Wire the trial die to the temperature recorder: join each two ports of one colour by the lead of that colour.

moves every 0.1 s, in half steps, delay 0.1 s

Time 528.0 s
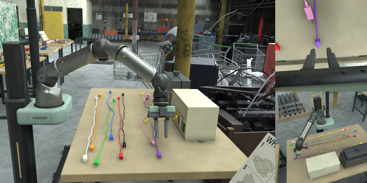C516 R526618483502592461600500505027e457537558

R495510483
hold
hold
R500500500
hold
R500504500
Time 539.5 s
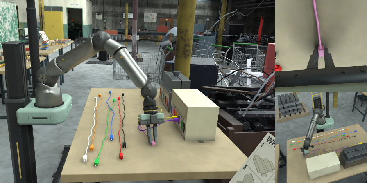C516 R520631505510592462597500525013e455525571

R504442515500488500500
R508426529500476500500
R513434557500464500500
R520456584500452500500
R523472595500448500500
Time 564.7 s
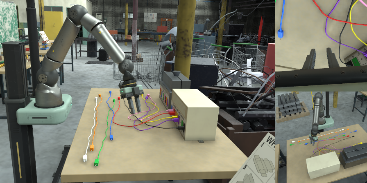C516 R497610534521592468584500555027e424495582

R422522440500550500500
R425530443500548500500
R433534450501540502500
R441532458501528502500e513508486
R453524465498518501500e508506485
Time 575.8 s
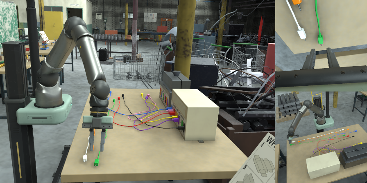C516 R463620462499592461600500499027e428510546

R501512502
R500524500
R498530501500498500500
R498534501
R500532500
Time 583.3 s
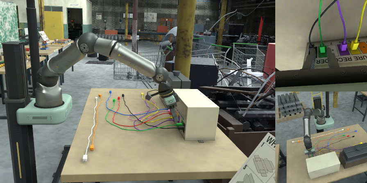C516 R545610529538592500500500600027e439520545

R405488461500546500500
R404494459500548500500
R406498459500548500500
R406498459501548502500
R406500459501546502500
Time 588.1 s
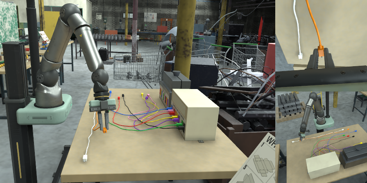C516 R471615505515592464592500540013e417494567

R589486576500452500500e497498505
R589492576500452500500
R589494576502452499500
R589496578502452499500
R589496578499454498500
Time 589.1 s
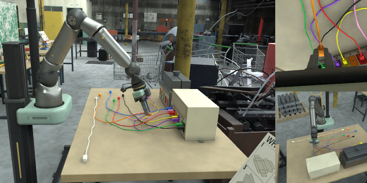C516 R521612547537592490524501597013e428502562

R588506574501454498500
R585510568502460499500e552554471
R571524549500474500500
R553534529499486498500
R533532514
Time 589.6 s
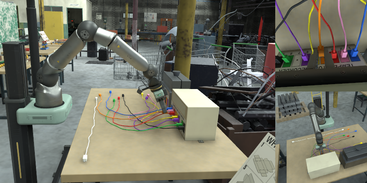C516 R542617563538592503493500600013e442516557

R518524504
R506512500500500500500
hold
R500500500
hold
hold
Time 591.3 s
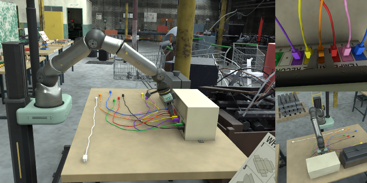C516 R551620564537593503492500600013e450524558

hold
hold
R506502500
R498502501
R496500499
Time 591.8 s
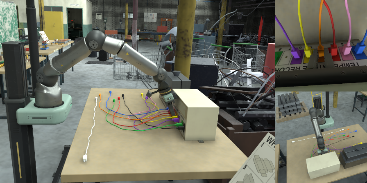C516 R551620564537593503492500600013e449524558

hold
hold
R496500499501500502510
R496500499501500502509
hold
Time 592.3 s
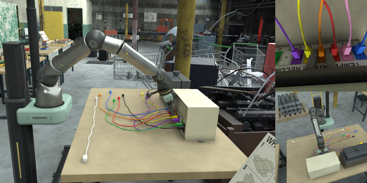C516 R551620564538593503492500600023e449523558

R500500500
R498494501
R496480501
R483464492500502500505
R464452481500506500500
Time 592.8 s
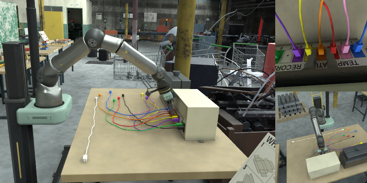C516 R549616563537593503493500600028e447520558

R444454459500516500500
R425470435500528500500
R414486419500538500500
R413492414500542500500
R413496416500544500500
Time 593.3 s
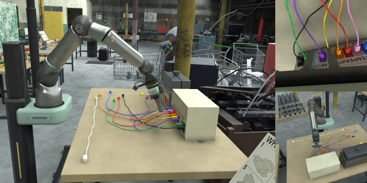C516 R529608546537592492521500598027e431505559

R415498415500544500500e456466508
R415498415498544501500e460472506
R415498413499544502500
R415500415500544500500
R415502413500544500500
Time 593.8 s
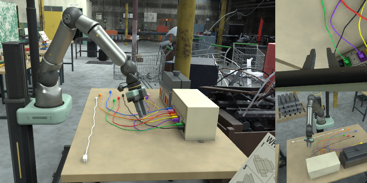C516 R504608522531592477560500580027e420497561

R415502413500544500500
R415502415498544501500
R413506416499544502500
R415506415500544500500
R415510413500544500500
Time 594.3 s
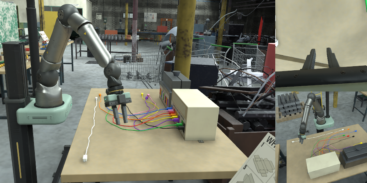C516 R480609498519592466588499548027e416496560

R415512415498544501500
R416520419498542501500
R419530422500540500500
R427536428501532502500
R441534441501520502500
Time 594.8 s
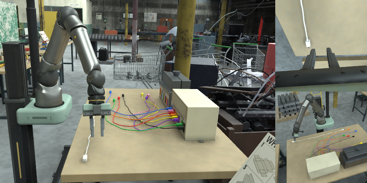C516 R458616476505592462599500512027e418500553

R456526458498510501500
R472516474
R487508489500500500500
R495504495
hold
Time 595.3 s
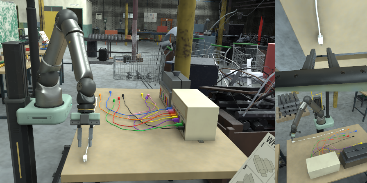C516 R450620469503592461600500507027e417502548

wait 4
R501498502
hold
hold
hold
R502510499
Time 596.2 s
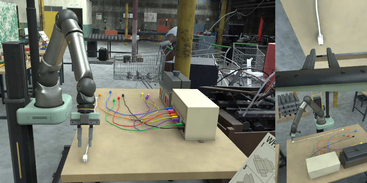C516 R451620469503592461600500507027e418502548

R502520499
R500532500
R498540501
R499540498
R499532498
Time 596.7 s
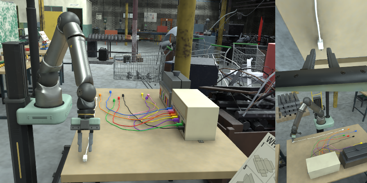C516 R451628469503592461600500507027e422506545

R500522500
R501514502
hold
hold
R500500500500500500472
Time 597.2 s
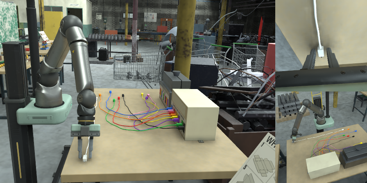C516 R451632469503592461600500507027e424508544

hold
hold
hold
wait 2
R505486503
R510470506500498500500e482482511
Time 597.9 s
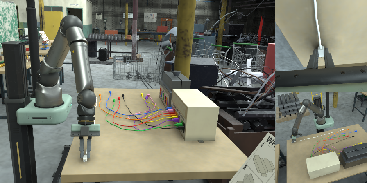C516 R451632469503592461600500507013e423508544

R518444514500492500500e468468519
R529428523500484500500
R556436545500470500500
R581458561500458500500
R593474568500454500500
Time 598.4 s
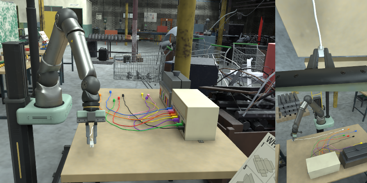C516 R461617477510592462597500525013e416499552

R594482572500452500500
R594486572500452500500
R594490572502452499500
R594494572502452499500
R592496573500452500500
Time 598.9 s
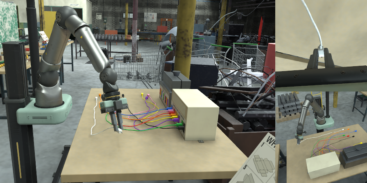C516 R488612497525592471575500566013e417499553

R594498574500452500500
R594498572501452498500
R593500570501452498500e521528470
R594500572500452500500e527534470
R594502572500452500500
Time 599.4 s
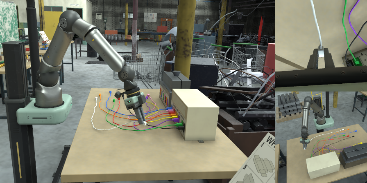C516 R514612518536592485537500593013e424506548

R594504572502452499500
R593506568502454499500
R590512565499460498500
R576524550499472498500
R556534531500486500500
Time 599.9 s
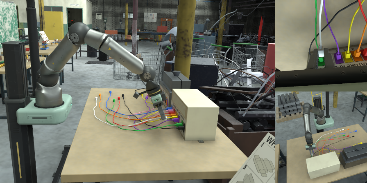C516 R539614536539592501496500600013e438520543

R535532514500494500500
R518524506
R508512500
R502504499
hold
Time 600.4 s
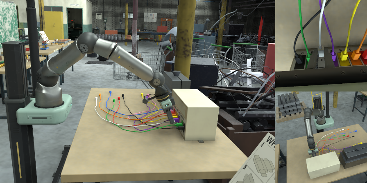C516 R546620539539592503492500600013e443526543

hold
hold
hold
R508500500
R516500498
R516500500501500502500
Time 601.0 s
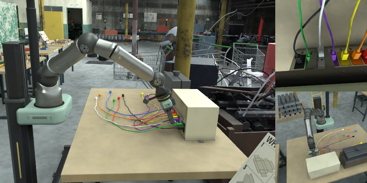C516 R548620539538592503492500600013e444527544

R515500500
R513500501
R513500501
hold
hold
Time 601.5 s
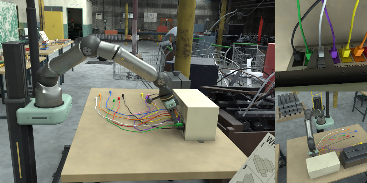C516 R551620539537593503492500600013e446530544

hold
R511502501
R519502501
R521502503
R525502502
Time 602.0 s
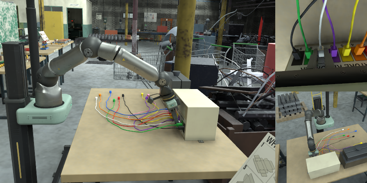C516 R552620539536593503492500600013e448532545

hold
hold
R506502500
R498502501
R496502501
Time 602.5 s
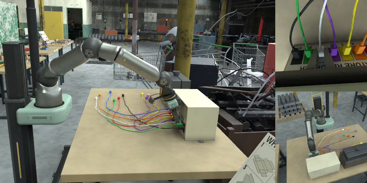C516 R553620539538593503492500600013e447531545

hold
hold
R496500501501500502510
R496500501501500502509
R498500499
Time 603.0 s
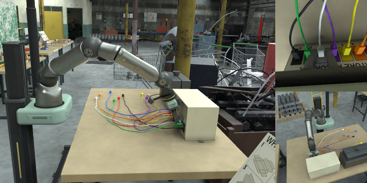C516 R552620540538593503492500600022e447531545

hold
R498494499
R496482499
R485466506499498498505
R470452518500496500500
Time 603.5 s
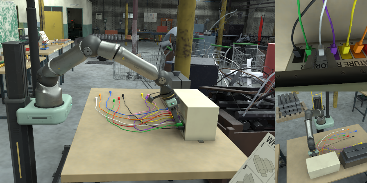C516 R551617540538592503492500600027e445528545

R463452547500488500500
R465470586500478500500e472458512
R469486610500470500500
R474492619500464500500
R476494620500462500500
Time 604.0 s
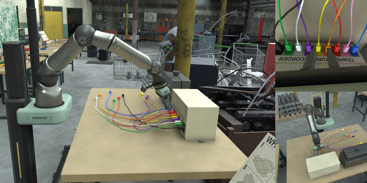C516 R542609563537592511469500595027e438517549

R476496620501460502500
R478496618501460502500
R480498619502462499500
R480500619502462499500e515506517
R478500620500462500500e522512519
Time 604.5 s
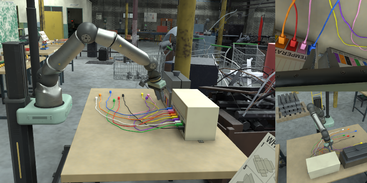C516 R536608597530592524436500577027e441516555

R480500617500462500500
R480500619500462500500
R482502619502462499500
R480504619502462499500
R482504617500462500500
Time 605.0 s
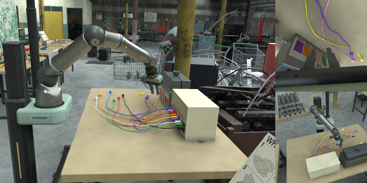C516 R530608630519592534413500549027e449520564

R482504619500462500500
R482506617500462500500
R483508616500462500500e542546555
R484508618502462499500
R486512618502462499500
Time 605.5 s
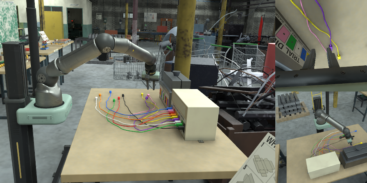C516 R526610663505592539401500514027e460531580

R491520614500466500500
R498532608500470500500
R501536595500476500500
R502532576500486500500
R502524555502494499500
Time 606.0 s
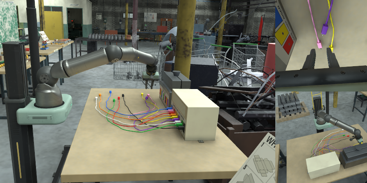C516 R525618691495592538401499488027e467547603

R503516534
R501508518
hold
hold
hold
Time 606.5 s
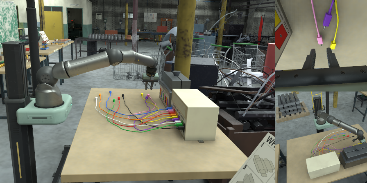C516 R525620696495592539401500487027e467550608

hold
R502508501
R502518501500498500500
R502532501500494500500
R502540499500492500500
R500540500
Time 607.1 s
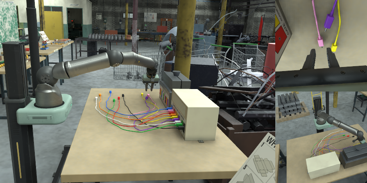C516 R525625696494592539401500484027e468555609

R500532500
R500522500
R500514500
hold
hold
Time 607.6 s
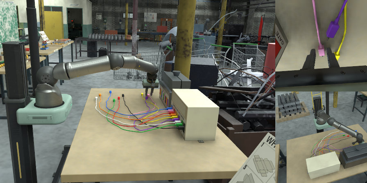C516 R525632696493592539401500483027e468557609

R500500500500500500472
hold
hold
hold
hold
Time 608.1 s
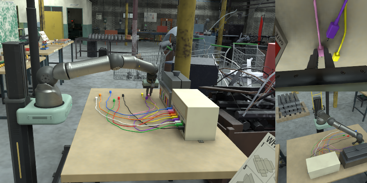C516 R525632696493592539401500483013e468557609

hold
R499488498
R500470494500502500500
R501450489500514500500e495464481
R503438487500528500500e490448472
R503440472500542500500
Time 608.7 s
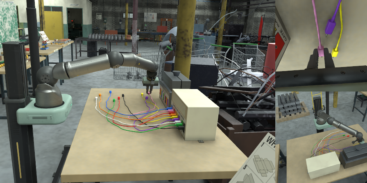C516 R526624694496592539400500491013e467550605

R503452458500550500500
R503466443500552500500
R504476437500552500500
R503482433501552502500
R503488433499554502500
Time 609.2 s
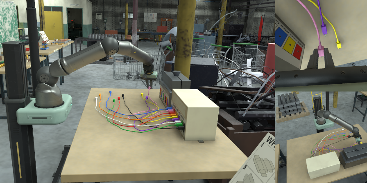C516 R526613680515592537408500538013e459528595

R503492433498554501500
R503494433500552500500
R504496431500552500500
R505498432500554500500
R505500434498554501500
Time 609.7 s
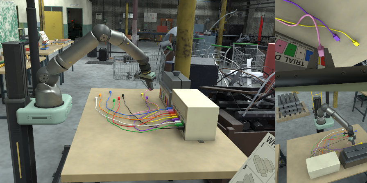C516 R527612661531592525438500579013e448514595

R507502432498552501500
R507504434500552500500e478480518
R509510440500550500500e486488518
R517524456498538501500
R522538475498526501500
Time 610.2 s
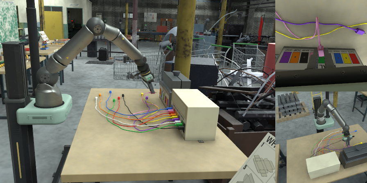C516 R530613644539592507483500598013e443510601

R520536489500514500500
R514524498
R508512500499502498500
hold
hold
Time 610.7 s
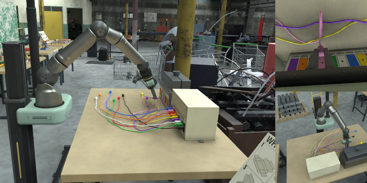C516 R534620642540592503492500600013e446513604

hold
hold
R511500501501500502500
R521500501
R525500502
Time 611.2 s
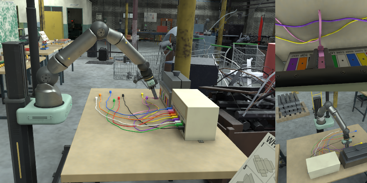C516 R536620642539592503492500600013e448515604

R523498502
R519500501
R513500501
R511498501
R513500501
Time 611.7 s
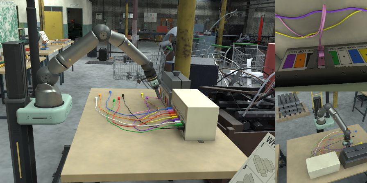C516 R541620642539592503492500600013e450518604

R515502500
R516500500
R517500502
R521500503500500500500
R521500503
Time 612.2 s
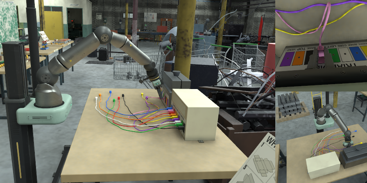C516 R544620642537593503493500600013e453521603

R525500502
R525500502
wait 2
R521502503
R523502502
hold
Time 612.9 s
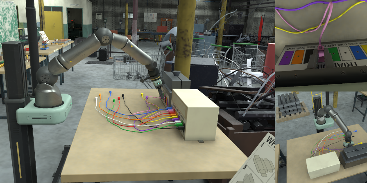C516 R545620642536593502493500600013e454522603

hold
R511502501
R500502500
R498500501
R498500499
hold
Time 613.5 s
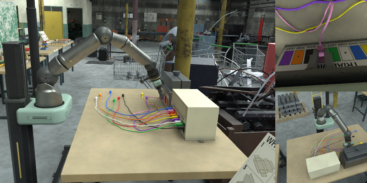C516 R545620642539592503492500600013e453521604

hold
R498500499500500500510
R498500499500500500509
hold
hold
R498494501
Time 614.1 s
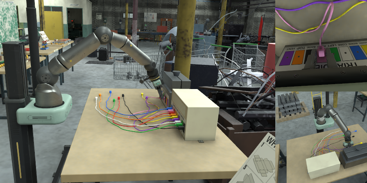C516 R544620642539592503492500600022e453521603

R496482501
R486468504500494500505
R475454509500484500500
R469456523500470500500
R470472541500458500500
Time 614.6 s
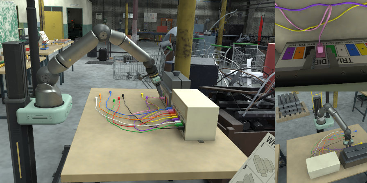C516 R541612644539592507484500599027e448514600

R472488557500452500500
R473496561500450500500
R473500561500448500500e519520476
R473504561500448500500e523526477
R473508561500450500500
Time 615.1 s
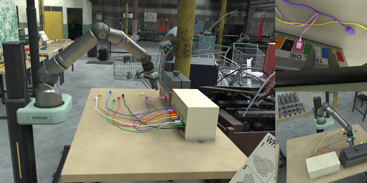C516 R533609659531592523440500580027e451517594

R473512561500450500500
R474520557501450502500
R476526548502452501500
R478530541502458499500
R479530537500466500500
